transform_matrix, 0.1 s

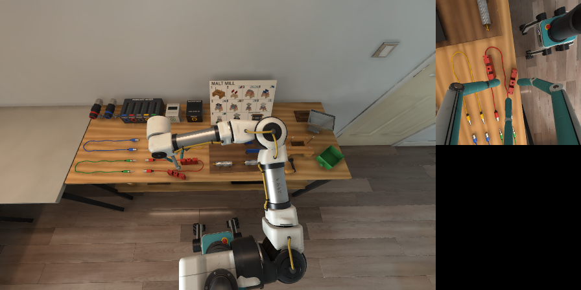R 491 151 209, 0 0 -100, -71 71 0, 43, tips 0 -27 200, 24 14 200, -25 15 200. Base. Camera 151 -11 979, 47 -6 -88, -13 -99 0
matrix: -0.706 -0.708 -0.001 0.491 -0.708 0.706 -0.001 0.151 0.001 0.001 -1.000 0.209; gripper: 0.043; thumb: 0.000 -0.027 0.200; index: 0.024 0.014 0.200; middle: -0.025 0.015 0.200
base: 0.000 0.000 0.000

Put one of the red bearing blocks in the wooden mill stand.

matrix: -0.615 -0.789 -0.002 0.486 -0.789 0.615 0.000 0.166 0.001 0.002 -1.000 0.181; gripper: 0.031; thumb: 0.000 -0.026 0.200; index: 0.023 0.013 0.200; middle: -0.023 0.014 0.200
